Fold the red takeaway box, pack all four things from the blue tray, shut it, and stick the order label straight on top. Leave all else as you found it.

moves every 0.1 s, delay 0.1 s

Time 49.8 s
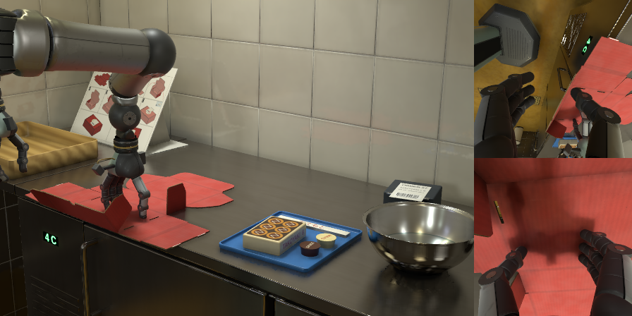C516 R431653670499600501423498564086t500447645i523551646m500551646r477551646e457548608 L360629668522597493553494585058t500538645i523462647m500462647r477463647e286533708

L495507493501507500500t500493499i500504500m500505500r500505500
Rm500507500r500507500 L499501498t500500499i500503500m500502500r500502500
Rt500497500 Lt500501500i500502500m500502500
Rm500505500r500504500 Lt500503500
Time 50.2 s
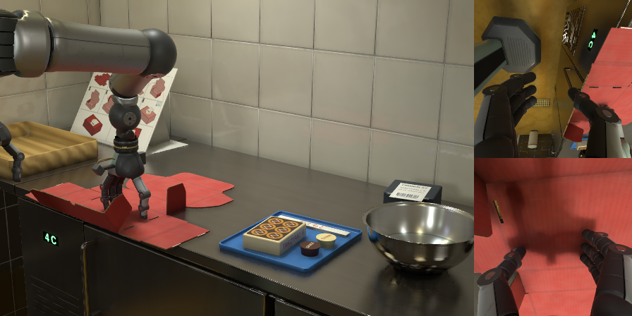C516 R431653670499600501423498564092t500445645i523554646m500554647r477554647e457548608 L358633665521597493564492577050t500533645i523465647m500466647r477466647e286535708

Ri500503500m500504500
hold
Rt500503501i500499500m500501500r500501500 L502499501
Rt500507501i500497500m500497500r500497500
Rt500509501i500495501m500496501r500496501
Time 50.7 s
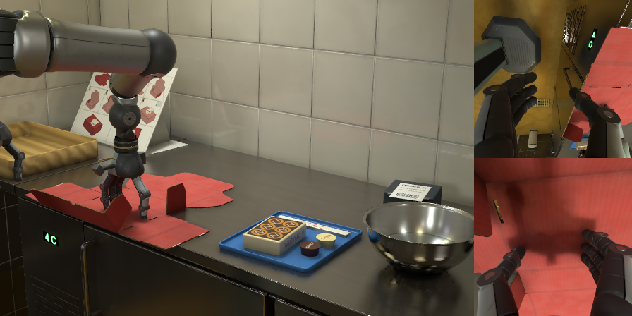C516 R431653670499600501423498564092t500444645i523554646m500554647r477555647e457548608 L359633665521597493564492577052t500536645i523465647m500466647r477466647e287535708

hold
Rt500508501i500496501m500497501r500497501
Rt500506500i500498500r500498500 L501504499
Rt500505500m500499500r500499500 L502524499
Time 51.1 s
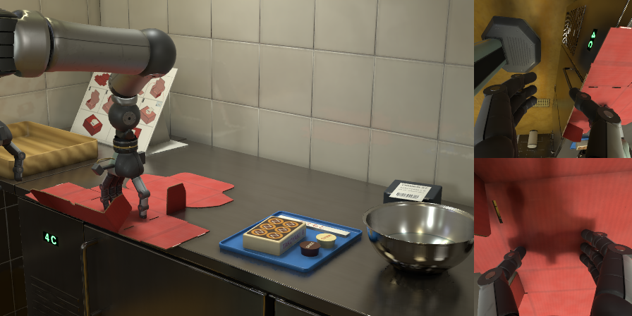C516 R430653670499600501423498564090t500445645i523553647m500553647r477553647e457548608 L359633665521597493564492577052t500536645i523465647m500466647r477466647e287535708

Rt500504500 L505542501
Rt500503500 L511536508
Rt500502501i500499501 L517518515501500499500
L524498520502500498500e514494502
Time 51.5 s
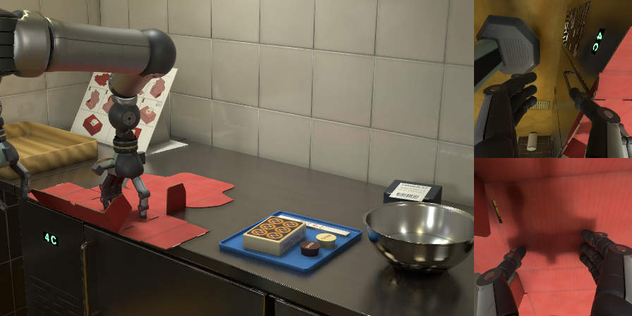C516 R430653670499600501423498564090t500445644i523553646m500553646r477553646e457548608 L362647667521597493564492577052t500536645i523465647m500466647r477466647e290543709

Rt500502501 L530485522503500498500t500499500i500502500m500502500r500502500
L538487522504500500500t500498500
L542495519504499502500t500494499i500504499m500504499r500504499
Rt500501500 L543499510505499503500t500487498i500507499m500507499r500507499
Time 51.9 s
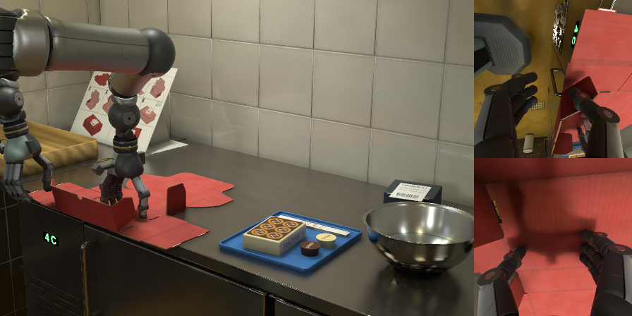C516 R430653670499600501423498564090t500445645i523552646m500553646r477553646e457548608 L376643677523597497563488576049t500534644i523467647m500467647r477467647e299540710

L540501500505500504500t500486498i500508499m500508499r500508499
L533501488505500505500t500482495i500511498m500511498r500511498e558498492
L525500479505499505500t500487497i500509499m500509499r500509499e553498490
L517499481504499503500i500507500m500509499r500510499e538499491
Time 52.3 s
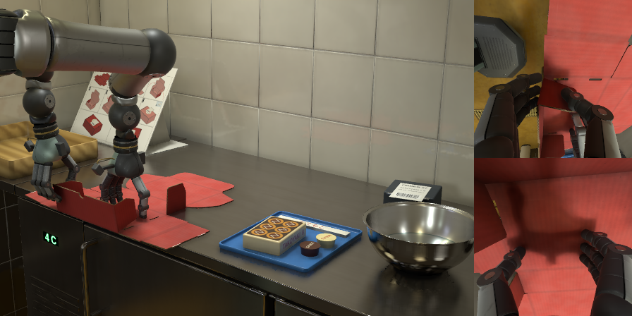C516 R430653670499600501423498564090t500445644i523552646m500553646r477553646e457548608 L391644675516599504564487576028t500520642i523476645m500474646r477474646e322539709

L509499487502500502500t500494499i500505500m500509499r500509499
L505499492t500499500i500506499m500504499r500504499
L504499493500500501500t500498500i500507498m500505499r500505499
L503499493500500502500t500499501i500505499m500503500r500503500
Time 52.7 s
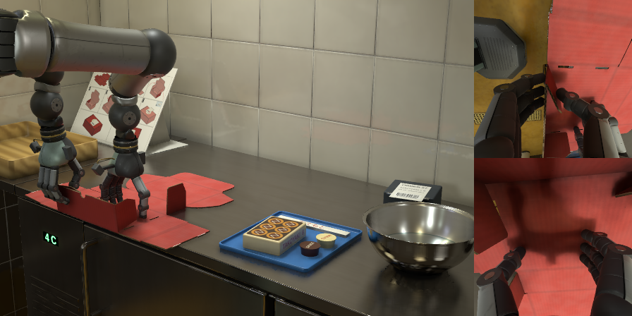C516 R430653670499600501423498564090t500445644i523553646m500553646r477553646e457548608 L395644670513599506564487576015t500514641i523481645m500481645r477481645e334539706

L503499493501500502500t500496500i500506499m500505500r500505500
L502499494t500490497i500507498m500506499r500506499
L501500495500500501500t500489495i500507498m500506498r500506498
L501500496500499502500t500490495i500507498m500506498r500506498
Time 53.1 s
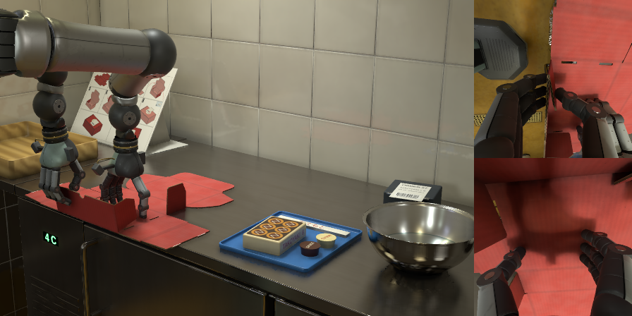C516 R430653670499600501423498564090t500445644i523553646m500553646r477553646e457548608 L395644667510599507564488576007t500510641i523485644m500485645r477485645e338539704

L502499497t500490496i500510497m500508498r500508498
L502499497501500501500m500509498r500509498
L502499497501500501500i500510497
L503499497500500501500t500489496i500510497
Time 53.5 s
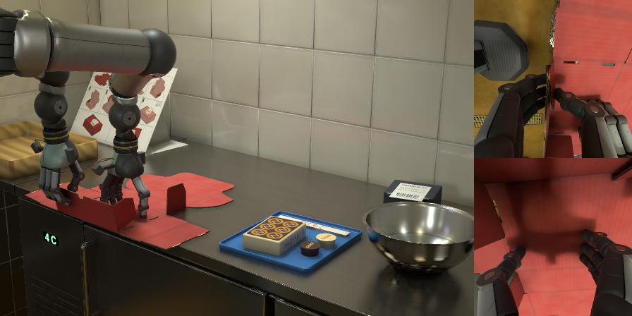C516 R430653670498600501423498564090t500445644i523552646m500553646r477553646e457548608 L395644667508599508564489576004t500508640i523487645m500487645r477487645e340539703

L503498498t500491496i500509497m500507498r500507498
L502493499500500499500t500494498i500506498m500505499r500505499
L501488499500500497500t500497499i500504498m500503499r500503499
L500484499500500496500t500499499i500502499m500501499r500501499
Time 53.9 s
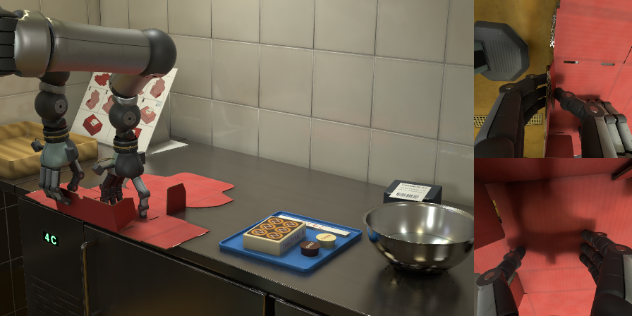C516 R430653670498600501423498564090t500445644i523552646m500552646r477553646e457548608 L395643667508599508564489576005t500509642i523487645m500486646r477486646e341539703

L498483500500501497500t500499499i500501500m500501499r500501499
L497485502500500497500t500499499i500501500m500500499r500500499
L496487503500500497500i500501500r500501500
L495488503500500497500i500500499r500500499
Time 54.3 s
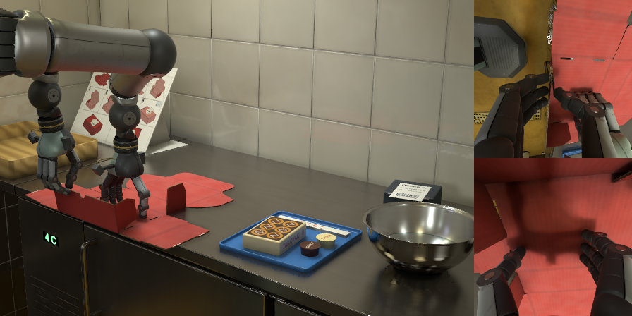C516 R430653670498600501423498564090t500445644i523553646m500553646r477553646e457548608 L395636667513599508563485576006t500510641i523486646m500486646r477486646e336535705

L495489503499500497500t500501500i500499499m500499500r500499500
L494490503499499497500t500505500i500495499m500495500r500495500
L493491503499497497500t500505502i500497501m500497501r500497501
L492491505496492496500t500510503i500494501m500494501r500494501
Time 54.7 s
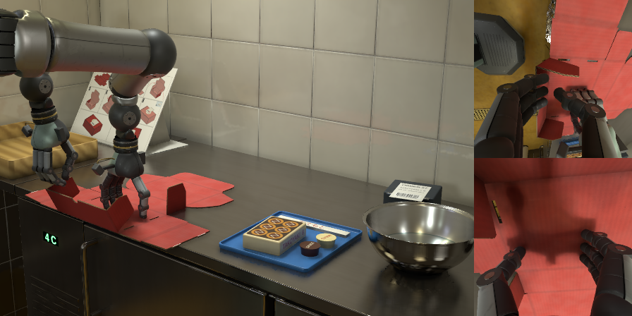C516 R430653670498600501423498564090t500445644i523552646m500553646r477553646e457548608 L392631668518598507562483577010t500511641i523484645m500484645r477484645e330533707

L489491507493487495500i500497501m500497501r500497501
L485491509492485495500t500511502i500494501m500494501r500494501
L483491511491484495500t500505502i500498501m500498501r500498501
L482492513491484495500t500507501i500495500m500496500r500495500e451499502
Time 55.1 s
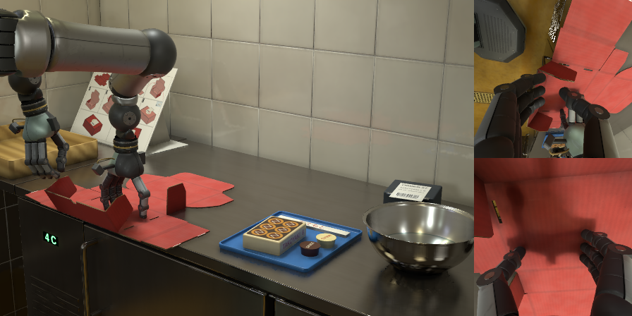C516 R430653670498600501423498564090t500445644i523553646m500553646r477553646e457548608 L387627672524597502545487589024t500521644i523479646m500479646r477479647e316533710

L481493514492484495500t500503501i500498500m500498500r500498500
L480493515492484495500t500506500i500495500m500495500r500495500
L480494514491484494500t500502500i500499500m500499500r500499500
L481496514491484494500t500505500i500496500m500496500r500496500
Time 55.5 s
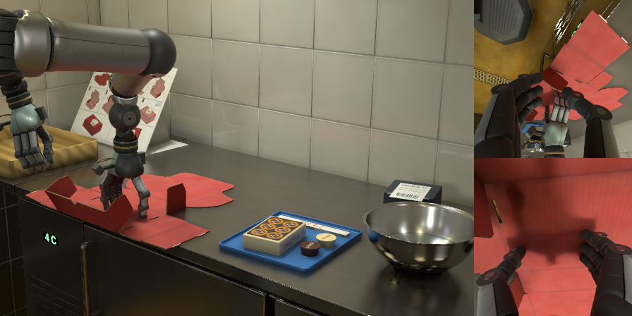C516 R430653670498600501423498564090t500445644i523552646m500553646r477553646e457548608 L378624678532595496521497598032t500526645i523475646m500475647r477475647e294533710

L483497514492484495500t500502500i500499500m500499500r500499500
L485499513491485496500t500505500i500495500m500495500r500495500
L486501512489486496500t500501500i500499500m500499500r500499500
L486504512488486496500t500504500i500495500m500495500r500495500
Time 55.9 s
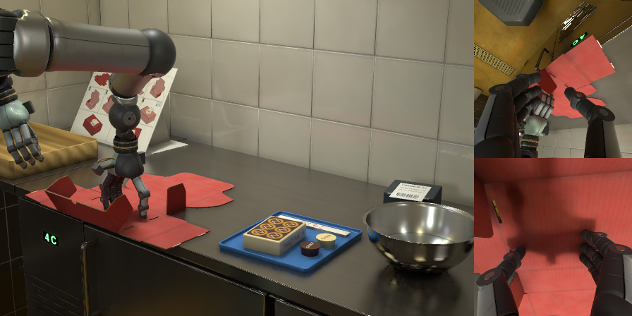C516 R430653670498600501423498564090t500445644i523552646m500553646r477553646e457548608 L371623684540591492498510599039t500529645i523472646m500472647r477472647e274536705

L486506513488486496500t500501500i500499500m500499500r500499500
L486509513487486497500t500505500i500495500m500495500r500495500
L487510513487487497500t500502500i500499500m500499500r500499500
L488513513488487496500t500505500i500496500m500496500r500496500
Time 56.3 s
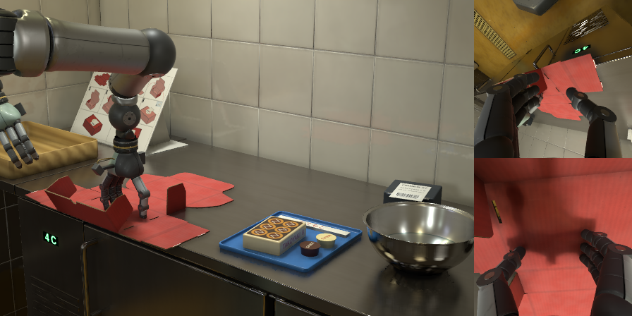C516 R430653670498600501423498564090t500445644i523552646m500553646r477553646e457548608 L365626690548586484478529593045t500532645i523469646m500469647r477469647e261538698

L489514512488486496500t500502500i500499500m500499500r500499500
L490516511488486497500t500505500i500495500m500496500r500496500
L492517511488486497500t500501500i500499500m500499500r500499500
L495519511488487496500t500504500i500496500m500495500r500495500
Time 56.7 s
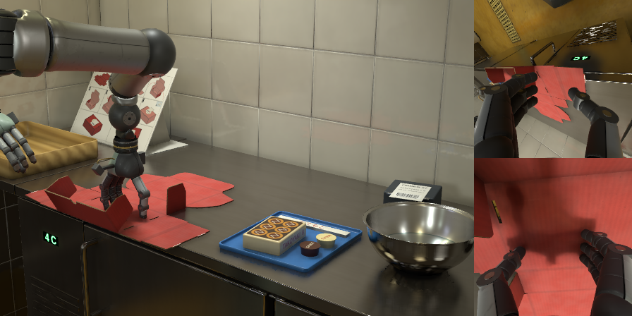C516 R430653670498600501423498564090t500445644i523552646m500553646r477553646e457548608 L360632695556580480462547580051t500535645i523466646m500467647r477466647e255540694

L497523510487487496500t500504500i500497500
L499532509487487497500
L501536509488488498500
L501525506492493499500e512507507
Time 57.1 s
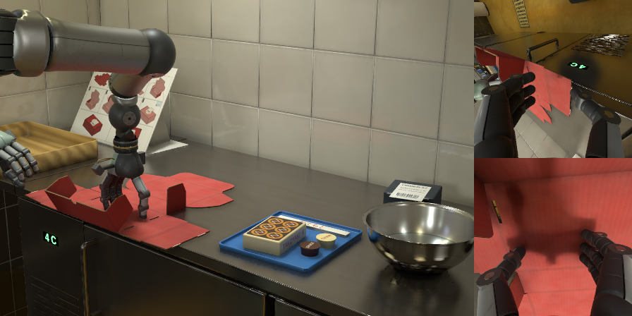C516 R430653670498600501423498564090t500445644i523552646m500553646r477553646e457548608 L359644700564573476451563560058t500538645i523463646m500463647r477463647e256544694

hold
L501499499501499500500
hold
hold
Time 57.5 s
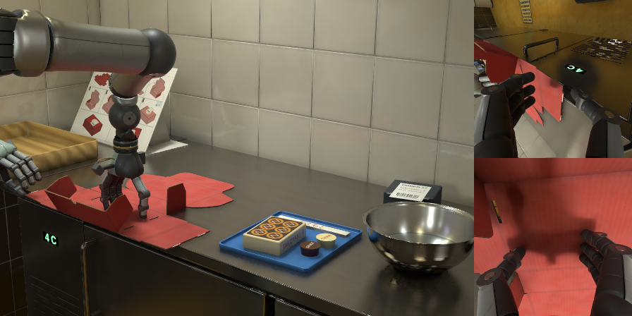C516 R430653670498600501423498564090t500445644i523552646m500552646r477553646e457548608 L359648701566571476449566555059t500539645i523463646m500463647r477462647e259546696

L510504495
L519507490
L522504487
L521496487500500501500t500498500i500502500m500502500r500502500
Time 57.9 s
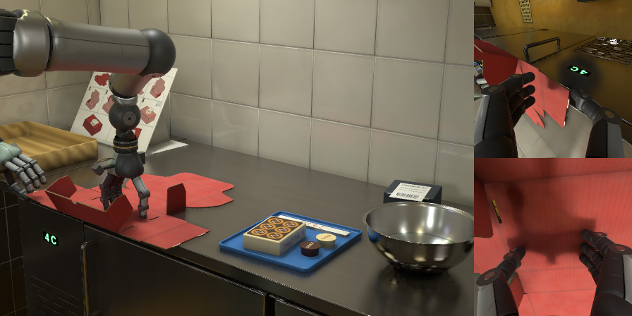C516 R430653670498600501423498564090t500445644i523552646m500552646r477553646e457548608 L364650699566571476449566555059t500539645i523463646m500463647r477462647e262547697

L517479491501500502500t500497500
L514463496501500504500t500492499i500504500m500504500r500504500
L516458496502501507500t500485497i500507499m500507499r500507499
L521461494503501510500t500485497i500507499m500507499r500507499
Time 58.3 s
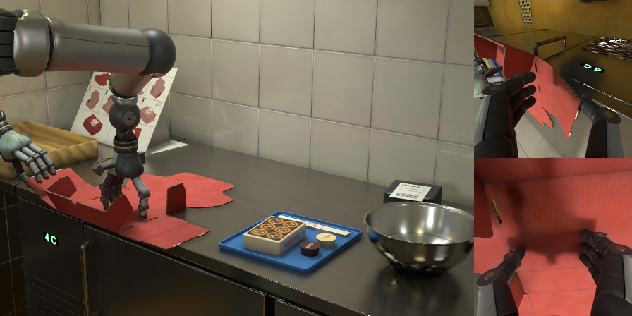C516 R430653670498600501423498564090t500445644i523552646m500552646r477553646e457548608 L371640695563574477446563556053t500536645i523465646m500465647r477465647e263546699

L527466492503501512500t500485497i500507499m500507499r500507499e532484517
L531471489504501513500t500494499i500502500m500502500r500502500
L534476486505500515500t500494500i500506500m500506500r500506500
L538480484506500515500t500505503i500500501m500500501r500500501
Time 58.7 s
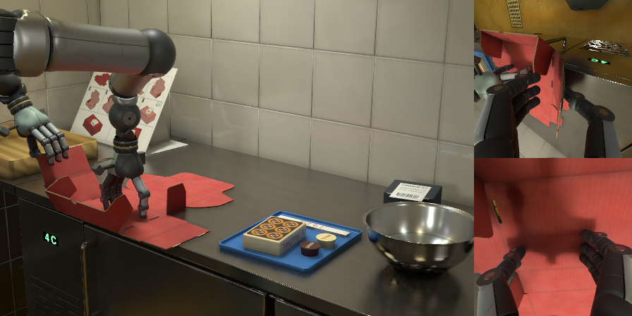C516 R430653670498600501423498564090t500445644i523552646m500552646r477553646e457548608 L382627692548585480437549559034t500524643i523472646m500471646r477471646e275539705

L537487483506500514500t500506503i500500501m500501501r500501501
L533494484505500512500t500507502i500499501
L530498483504500510500e560488502
L527500483504500508500i500501500m500501500r500501500
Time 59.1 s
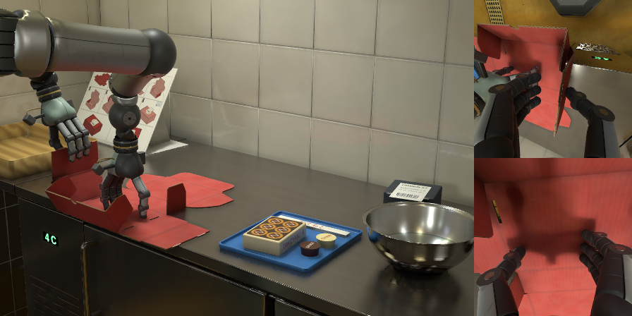C516 R430653670498600501423498564090t500445644i523552646m500552646r477553646e457548608 L397622685531594487429532562039t500530645i523472647m500473647r477473647e303534711

L523502483504500507500
L519503484504500506500t500499500
L511502490502500504500t500498500
L502500498500500501500t500499500i500498500m500498500r500498500
